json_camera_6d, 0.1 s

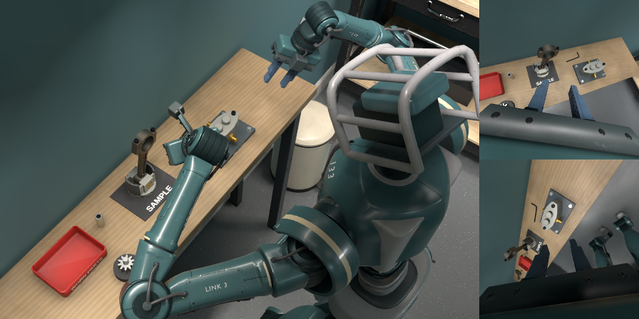R 92 -202 1463, -46 58 67, 88 21 42, 38. L -124 -29 1270, -31 -2 95, 90 -32 29, 38. Base. Camera 1320, 4 -58 -81
{"right": {"position": [0.092, -0.202, 1.463], "rotation": [-0.108, -0.788, 0.606, 0.882, 0.206, 0.424], "gripper": 0.038}, "left": {"position": [-0.124, -0.029, 1.270], "rotation": [-0.301, -0.946, -0.118, 0.901, -0.323, 0.291], "gripper": 0.038}, "base": [0.000, 0.000, 0.000]}

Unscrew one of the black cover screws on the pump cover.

{"right": {"position": [0.051, -0.196, 1.508], "rotation": [0.219, -0.722, 0.656, 0.929, 0.360, 0.086], "gripper": 0.027}, "left": {"position": [-0.151, 0.004, 1.316], "rotation": [-0.451, -0.889, -0.081, 0.823, -0.450, 0.347], "gripper": 0.027}, "base": [0.000, 0.000, 0.000]}
